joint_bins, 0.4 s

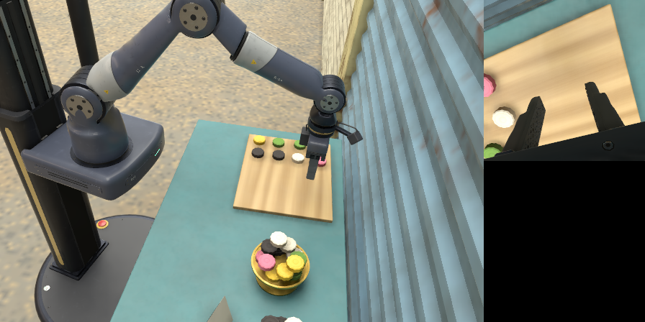R joints -14 54 60 0 67 6, 614 141 98, 0 0 -100, 13 -99 0, 48. Torso joints 490. Base. Camera 699 -669 792, -25 71 -65, 93 37 5

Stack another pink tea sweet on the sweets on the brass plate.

101 154 100 128 130 179 112 128 128 128 128
